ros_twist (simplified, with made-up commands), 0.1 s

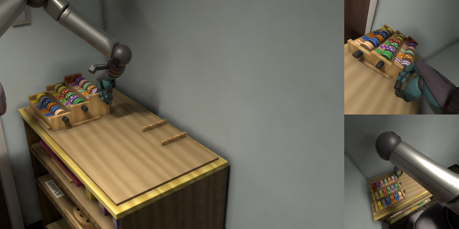R 549 67 109, 0 -1 -100, 1 100 -1, 20, tips 13 23 125, 25 58 126, 6 58 125, -10 42 56, -21 39 54. Base. Camera -114 -1224 784, 54 70 -46, 79 -61 0

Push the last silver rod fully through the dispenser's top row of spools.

twist: {linear: {x: 0.000, y: 0.000, z: 0.000}, angular: {x: 0.00, y: 0.00, z: 0.00}}
gripper: {position: 0.005}
thumb: {thumb_x: 0.000, thumb_y: 0.000, thumb_z: 0.000}
index: {index_x: 0.000, index_y: 0.000, index_z: 0.000}
middle: {middle_x: 0.000, middle_y: 0.000, middle_z: 0.000}
ring: {ring_x: 0.000, ring_y: 0.000, ring_z: 0.000}
little: {little_x: 0.000, little_y: 0.000, little_z: 0.000}
cmd_vel: {linear: {x: 0.000, y: 0.000}, angular: {z: 0.00}}
